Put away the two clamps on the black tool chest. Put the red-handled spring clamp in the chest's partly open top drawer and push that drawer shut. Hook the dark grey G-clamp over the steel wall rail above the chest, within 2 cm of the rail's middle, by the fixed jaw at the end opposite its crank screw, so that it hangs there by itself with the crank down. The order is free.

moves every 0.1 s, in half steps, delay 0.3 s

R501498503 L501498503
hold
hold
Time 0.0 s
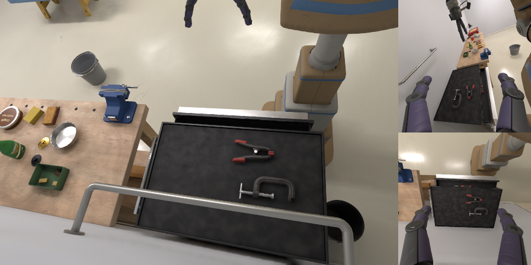C564 R486602370500600500599500483126t500426646i500574647e518542419 L581600368405529490501536593126t500575646i500426647e703570377

R500498504
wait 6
R501504503e497504501 L500502504e501520487
R501516503e499516506 L500516504e501554469
R501532503e501530510 L499532502e501580462
R501546503e505540507 L500544500e499582468
R500554504e509544505 L501552503e498574478
R500550504e506544506 L500550504e500562488
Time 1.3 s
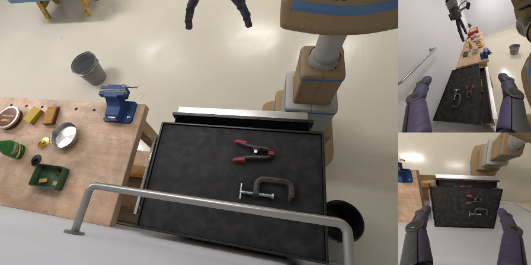C564 R486605370500600500599500483126t500426646i500574647e518543420 L581603369405530490501536593126t500575646i500426647e703575374

R500542504e501542507 L500542504e498550495
R500540504e499542506 L500540504e498544499
R501538503e496540507 L501536503e501538503
R501526503e489540512 L499526502e500530509
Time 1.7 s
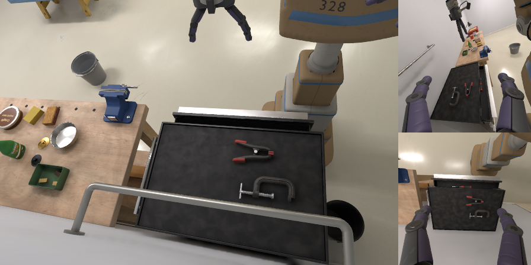C564 R486615370500600500599500483126t500426646i500574647e520551421 L581614368405529490501536593126t500575646i500426647e703589370

R501510503e490522510 Le501514507
hold
L500496504
hold
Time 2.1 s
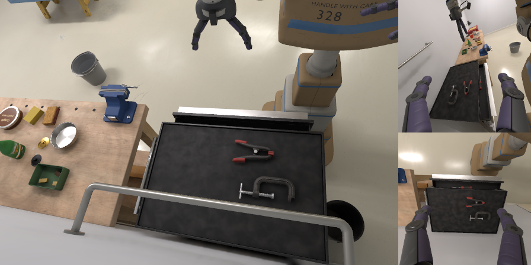C564 R486622370500600500599500483126t500426646i500574647e519559424 L581621368405529490501536593126t500575646i500426647e703597371

hold
R498502499t500508500i500492500
R497504496t500512500i500488500
Rt500511500i500489500
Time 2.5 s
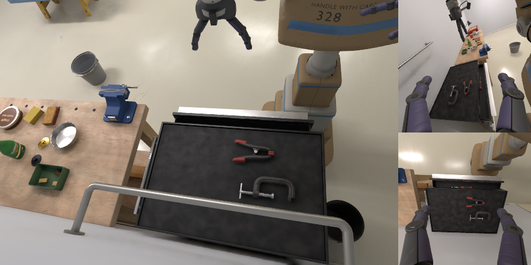C564 R486622370500600500599500483126t500426646i500574647e518560425 L581620368405529490501536593126t500575646i500426647e703597371

Rt500509499i500490499
Rt500506500i500489500
Rt500505500i500489500
Rt500506500i500488500
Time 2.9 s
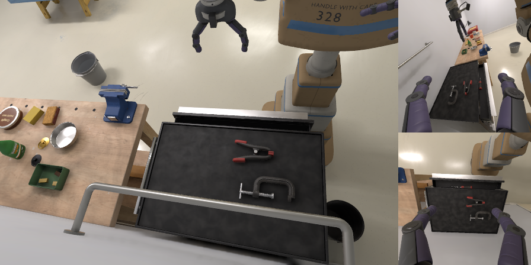C564 R486623369500600500599500483107t500438646i500562647e518560424 L581620368405529490501536593126t500575646i500426647e703597371

Rt500507500i500489497
R500498504t500507500i500489493
Rt500508500i500488487
R500496504t500508498i500488486
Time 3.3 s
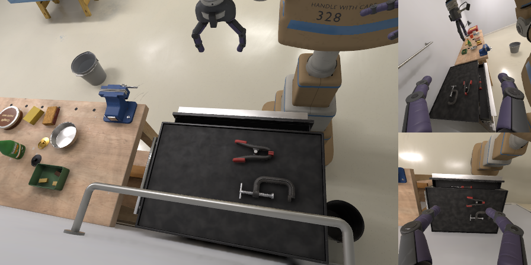C564 R486623369500600500599500483086t500445646i500548647e518560424 L581620368405529490501536593126t500575646i500426647e703597371

Rt500508495i500489490
Rt500508492i500496496
Rt500509489i500497499
Rt500511489i500498500
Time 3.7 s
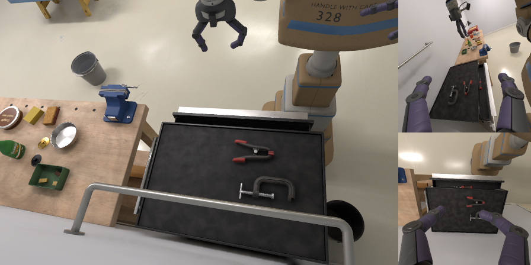C564 R486623369500600500599500483060t500455645i500532633e518560424 L581620368405529490501536593126t500575646i500426647e703597371

Rt500510492
Rt500506499i500495498
R497500501t500493505i500499500
R487504491496500503500t500497500
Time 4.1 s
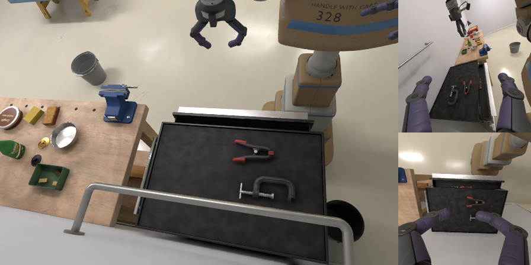C564 R486623369500600500599500483044t500468633i500528631e518560424 L581620368405529490501536593126t500575646i500426647e703597371

R470508472492500507500t500501497
R450514454489500512500e495520447
R430520436486498517500t500504498e492528427
R414526423484494525500e493538417
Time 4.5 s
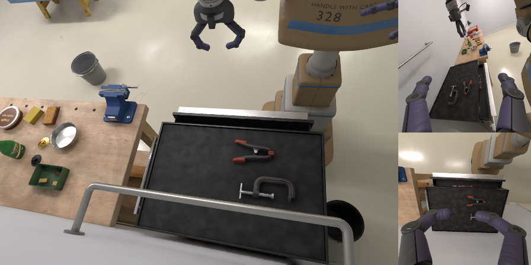C564 R484623368499600499599501483043t500467633i500526630e518561423 L581620368405529490501536593126t500575646i500426647e703597371

R401526414483488532500e494548410
R397528405485478540500e497562402
R406528401488468546500e499574402
R420534392494456549500e504588402
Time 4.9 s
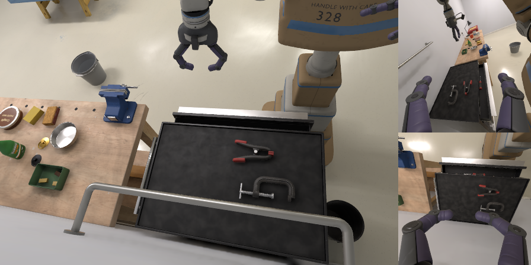C564 R468628353486598490598512485038t500472630i500527631e516566411 L581620368405529490501536593126t500575646i500426647e703597371

R443542387500446550500e505598407
R472556384506438547500e511604417
R504574388515432540500e511610431
R531592398520428534500e510610440
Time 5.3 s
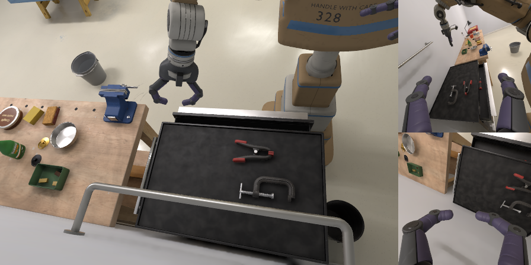C564 R450635332462590478591541508038t500472630i500527631e515580391 L581620368405530490501536593126t500575646i500426647e703597371

R552606417523432524500e512604454
R565614435524436518500e513596464
R568612455524444511500e509584475
R560594474519454506500e502564483
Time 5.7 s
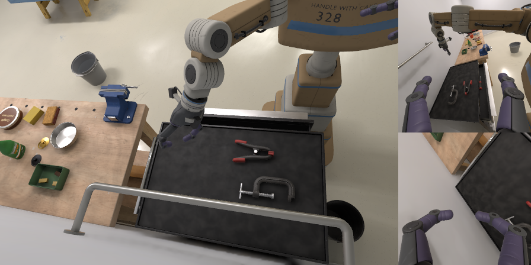C564 R451651309453582467564557551038t500472630i500527631e516600377 L581620368405530490501536593126t500575646i500426647e703597371

R547570489515468501500e500548491
R529542498509480500500
R511518504
hold
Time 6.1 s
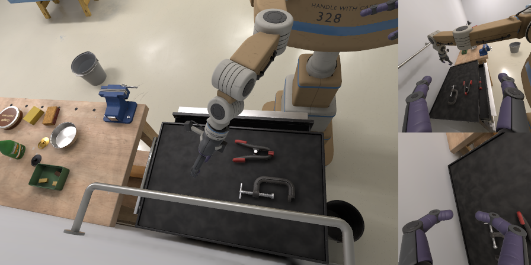C564 R464673300460585465536550579038t500472630i500527631e518617371 L581620368405529490501536593126t500575646i500426647e703597371

R499498506500500500500
hold
hold
R497500505
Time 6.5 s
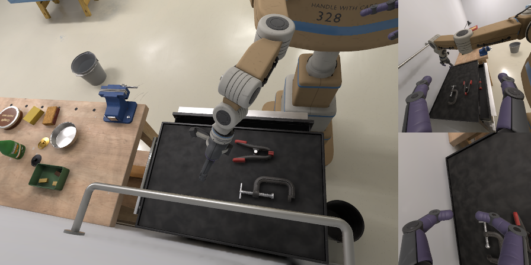C564 R466677300461585465531548582038t500472630i500527631e520621371 L581620368405529490501536593126t500575646i500426647e703597371

R491506504499496502500
R479516505498490504500
R469524503499482506500
R460528503499476511500e484548496
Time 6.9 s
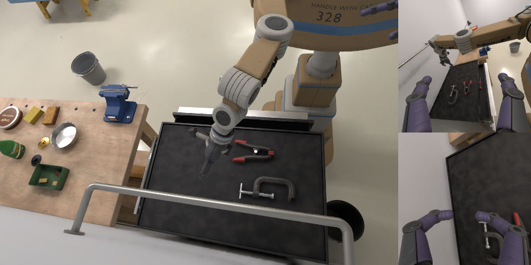C564 R466677300461585465531548582038t500472630i500527631e519621371 L581620368405529490501536593126t500575646i500426647e703597371

R454530500497468514500e488562498
R456528497497460519500e493568501
R461518492497450526500e493574505
R473510487498440533500e494586511
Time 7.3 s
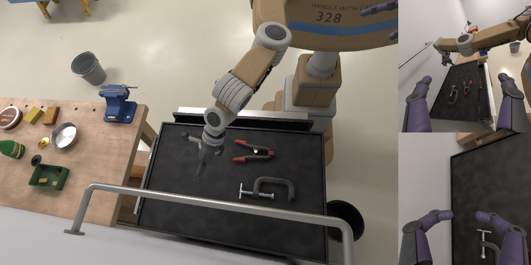C564 R459683299462583459517549585038t500472630i500527631e518627370 L581621368405529490501536593126t500575646i500426647e703597371

R496504482499430538500e500594516
R525496475501426544500e504594523
R558494468503424545500e505592528
R588496464505430541500e509586533
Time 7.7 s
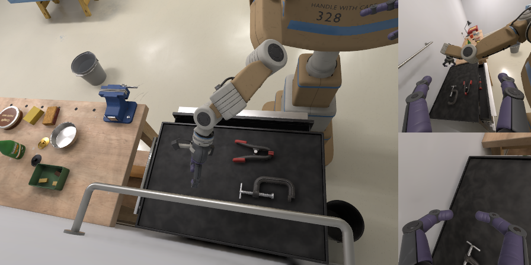C564 R452686296465576445475549583038t500472630i500527631e517642371 L581621368405529490501536593126t500575646i500426647e703597371

R614504462508436536500e511578534
R638516464509444533500e515570535
R654530473509450525500e517562536
R668544485509454521500e518558537
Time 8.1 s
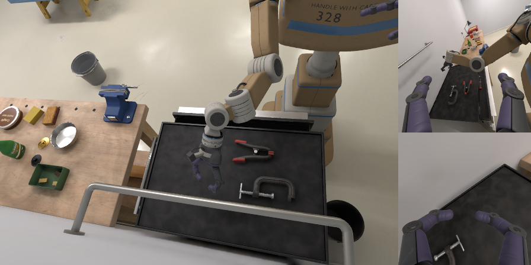C564 R466686289475569432425531559038t500472630i500527631e518660376 L581620368405529490501536593126t500575646i500426647e703597371

R668556501509456516500e518550537
R662566516511460513500e517544535
R644566529513466509500e515534531
R627564535512470507500e515530527
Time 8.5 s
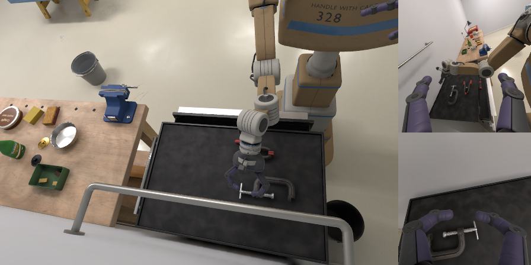C564 R493692284484571431407513535038t500472630i500527631e520674384 L581620368405529490501536593126t500575646i500426647e703597371

R599552536510476503500e514522521
R569536529506482501500e510514515
R541518520504490500500e508506507
R516506509e504500500
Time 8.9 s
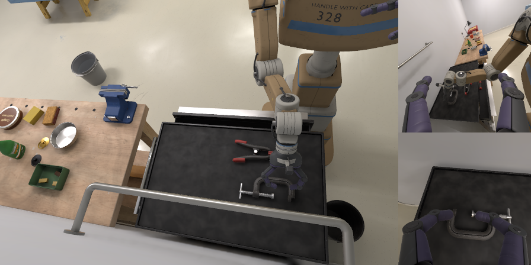C564 R527708290494577436400500510038t500472630i500527631e523682391 L581620368405529490501536593126t500575646i500426647e703597371

R503498504
hold
hold
hold
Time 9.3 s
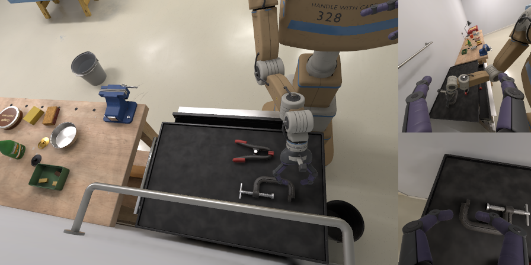C564 R534713293497579439400499504038t500472630i500527631e524685394 L581620368405529490501536593126t500575646i500426647e703597371

hold
hold
R496496503
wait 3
R498508499
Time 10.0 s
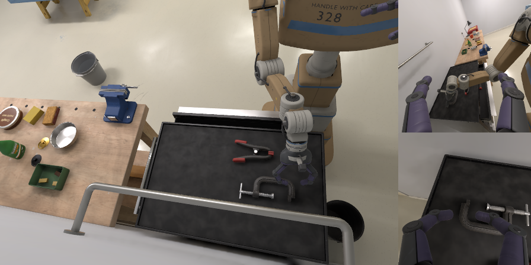C564 R534712293498579438400500504038t500472630i500527631e524685394 L581620368405529490501536593126t500575646i500426647e703597371

R498524495500498500500
R500542491
R500552491
R498556495
R498550499
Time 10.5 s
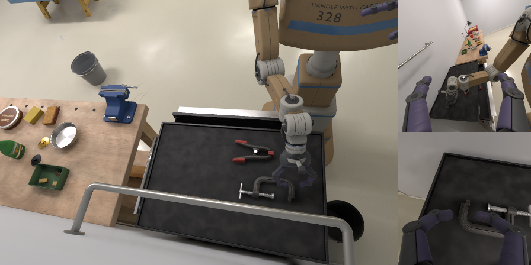C564 R534716292498579439400500503038t500472630i500527631e524684394 L581620368405529490501536593126t500575646i500426647e703597371

R498542504
R498530504
R498516504
hold
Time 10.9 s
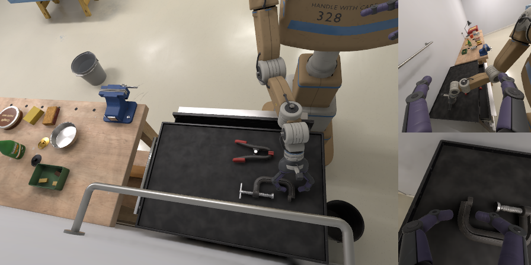C564 R534727290498579439400500503038t500472630i500527631e526684394 L581620368405529490501536593126t500575646i500426647e703597371

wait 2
R498500504t500505500i500495500
R498504504
Ri500495500
Rt500503500i500495500
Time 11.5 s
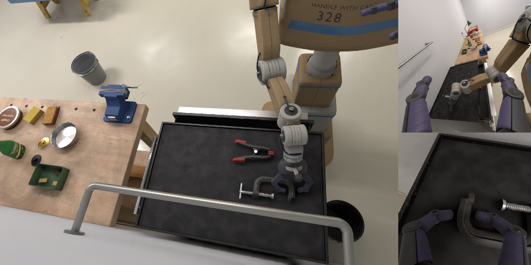C564 R534730290498579439400500503038t500472630i500527631e526685394 L581620368405529490501536593126t500575646i500426647e703597371

Ri500495500
Rt500502500i500495500
Rt500503500i500495500
Rt500504500i500495500
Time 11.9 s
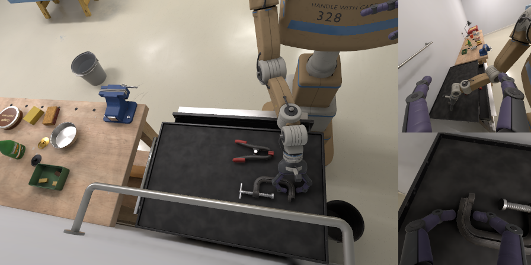C564 R534731290498579438400500503028t500477630i500521631e526685394 L581620368405529490501536593126t500575646i500426647e703597371

Rt500504500i500495500
Rt500499500i500499500
Rt500504497i500491495
Rt500510494i500483489
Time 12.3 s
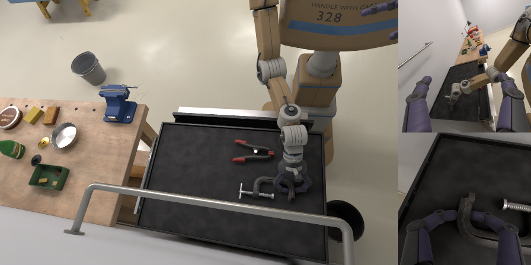C564 R534731290498579438400500503020t500479630i500517631e526685394 L581620368405529490501536593126t500575646i500426647e703597371

Rt500515492i500478485
Rt500510495i500485491
Rt500507498i500489496
Ri500488495
Rt500506498i500490496
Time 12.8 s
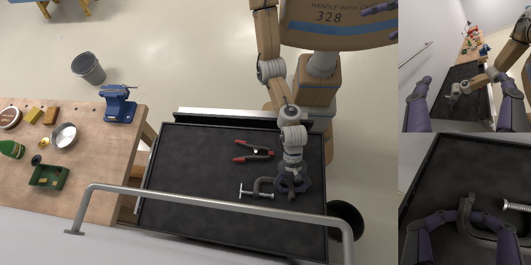C564 R534731290498579439400500503015t500481629i500513629e526685394 L581620368405529490501536593126t500575646i500426647e703597371

R499498502
hold
Rt500507497i500489494
Rt500508496i500486493
Rt500510495i500484491
Rt500511494i500482489
